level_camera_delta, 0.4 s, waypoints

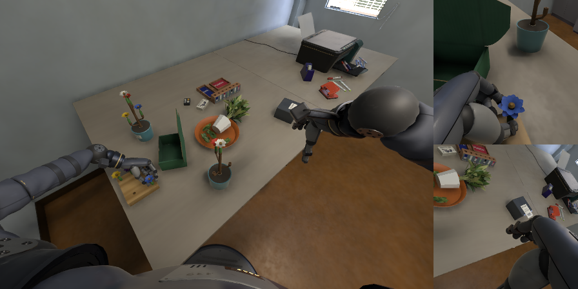R 236 354 290, 0 100 0, 12 0 99, 96, tips 15 -12 123, 21 106 124, 4 106 125, -13 107 122, -28 104 102. L -275 635 303, 37 80 -47, -79 0 -61, 6, tips 15 -32 125, 15 -64 125, 6 -43 74, -10 -40 66, -21 -39 59. Base. Camera 682, 0 79 62, 100 0 0

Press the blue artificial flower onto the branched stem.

R500500500 L500500500500500500494t500494500i500507500m500500500r500500500l500500500 B500500500
